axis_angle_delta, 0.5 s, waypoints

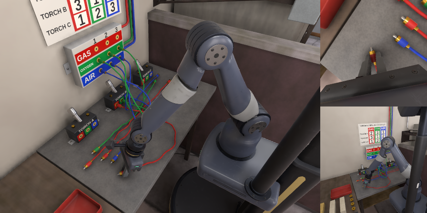R 395 332 15, 20 28 -94, 81 -59 0, 15. Base. Camera 88 620 748, 35 -63 -69, -86 -51 3

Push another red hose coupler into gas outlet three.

position: 0.9 -2.3 5.7; rotation: 0.00 -0.01 -1.00 4.6; gripper: 0.0
